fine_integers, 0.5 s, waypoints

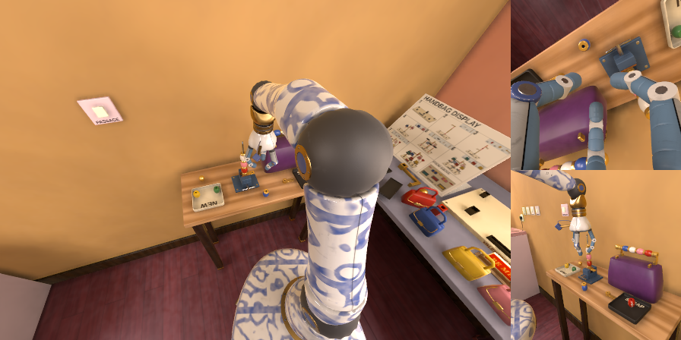R 474 122 189, 1 1 -100, 68 73 1, 38, tips 0 -27 146, 23 14 146, -23 14 147. Camera 18 150 675, 66 -1 -76, -1 -100 0
47446,12220,18863,11526,29169,132,3766,0,-2692,14647,2338,1352,14641,-2276,1368,14673

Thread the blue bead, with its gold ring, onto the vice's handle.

45730,10099,6950,11536,29169,87,3783,0,-2692,14646,2345,1365,14636,-2345,1390,14654
